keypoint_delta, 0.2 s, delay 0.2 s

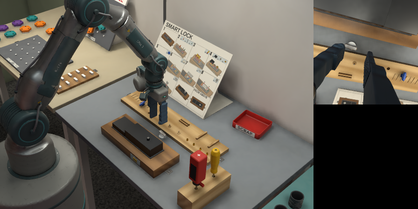R -17 1063 1327, -1 100 -1, -61 0 79, 45. Camera 1158, 0 61 80, 100 1 0

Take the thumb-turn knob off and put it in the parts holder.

R517525485505501490496501511
